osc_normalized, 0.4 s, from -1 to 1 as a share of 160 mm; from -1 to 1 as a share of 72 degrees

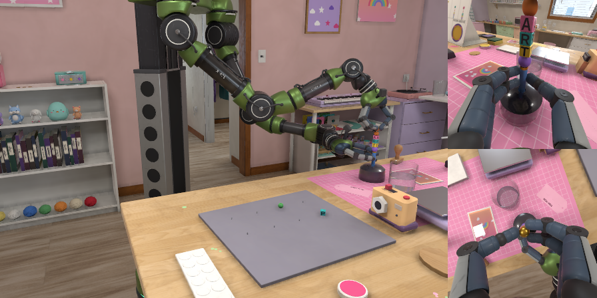R 752 -75 177, 19 -41 -89, -90 -43 0, 8, tips 0 -13 129, 12 12 130, -12 13 130. L 741 -71 81, 90 -42 -14, -43 -90 0, 7, tips 0 14 145, 12 -11 146, -12 -10 146. Base. Camera 635 -1369 467, -31 91 -28, 95 32 -2

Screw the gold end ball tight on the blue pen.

[0.001, 0.004, 0.002, 0.000, 0.000, 0.350, 0.80, 0.000, -0.022, 0.004, 0.000, 0.027, 0.002, 0.000, 0.030, 0.006, 0.000, 0.000, 0.000, 0.000, 0.000, 0.000, 1.00, 0.000, 0.000, 0.000, 0.000, 0.000, 0.000, 0.000, 0.000, 0.000, 0.000, 0.000, 0.000]
